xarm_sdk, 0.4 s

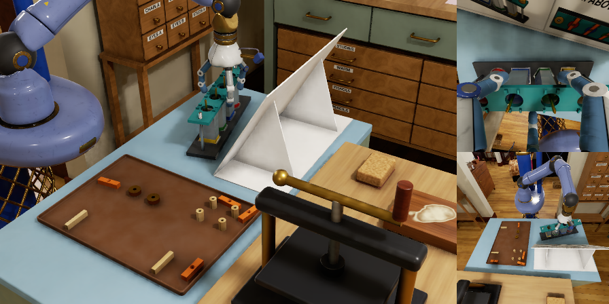R 463 334 913, -5 0 -100, -26 -97 1, 93, tips 0 -53 146, 46 27 146, -51 29 147. Base. Camera 1264 -802 1660, -48 68 -56, 83 56 -3
arm.set_servo_cartesian([463.2, 334.4, 913.1, 179.4, 2.6, -14.9])
arm.set_gripper_position(559)
arm.move_thumb(0.0, -52.5, 146.5)
arm.move_index(45.8, 26.5, 146.5)
arm.move_middle(-50.9, 29.3, 146.6)
base.move(0.0, 0.0, 0.0)

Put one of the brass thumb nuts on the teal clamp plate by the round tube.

arm.set_servo_cartesian([463.6, 334.0, 915.5, 179.4, 2.6, -14.9])
arm.set_gripper_position(534)
arm.move_thumb(0.0, -53.1, 147.0)
arm.move_index(45.7, 26.6, 146.6)
arm.move_middle(-45.7, 26.7, 146.5)
base.move(0.1, 0.0, 0.0)
